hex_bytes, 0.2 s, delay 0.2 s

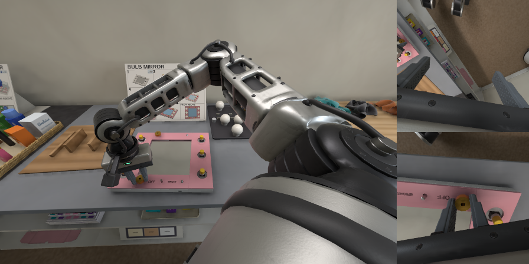R -185 377 229, 0 100 0, -95 0 -32, 24. L -321 30 -62, 0 100 0, -68 0 -74, 110. Base. Head -48 39. Camera 426, 0 63 77, 100 0 0

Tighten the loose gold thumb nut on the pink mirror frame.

800800800802806D5EFFF800800800800800800000800800800800800
